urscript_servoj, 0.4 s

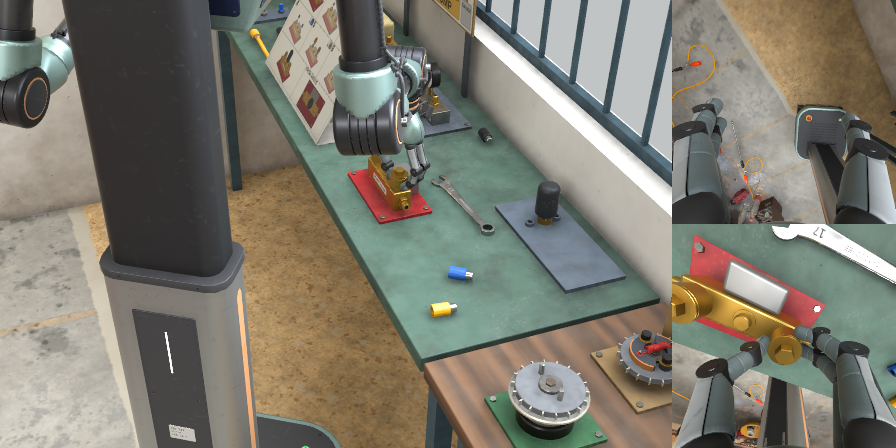R joints -16 8 100 8 -84 120, 325 -276 72, 0 1 -100, -48 -88 -1, 25, tips 0 -22 145, 12 19 146, -12 21 146. L joints -25 5 129 0 -89 92, 332 270 195, 25 8 -97, -1 -100 -8, 126, tips 0 75 145, 12 -74 147, -12 -74 147. Torso joints 931. Base. Camera -1138 -524 1043, 78 20 -59, 24 -97 -1
servoj([-0.2750, 0.1375, 1.7501, 0.1404, -1.4705, 2.0936]) # right
rq_move(204) # right
set_thumb([0.000, -0.022, 0.145]) # right
set_index([0.012, 0.019, 0.146]) # right
set_middle([-0.012, 0.021, 0.146]) # right
servoj([-0.4443, 0.0952, 2.2468, -0.0030, -1.5554, 1.5996]) # left
rq_move(0) # left
set_thumb([0.000, 0.075, 0.145]) # left
set_index([0.012, -0.074, 0.147]) # left
set_middle([-0.012, -0.074, 0.147]) # left
set_torso([0.931])
set_base([0.000, 0.000, 0.0000])

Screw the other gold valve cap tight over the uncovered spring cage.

servoj([-0.2785, 0.1393, 1.7530, 0.1374, -1.4705, 2.8645]) # right
rq_move(234) # right
set_thumb([0.000, -0.011, 0.141]) # right
set_index([0.012, 0.012, 0.144]) # right
set_middle([-0.012, 0.012, 0.144]) # right
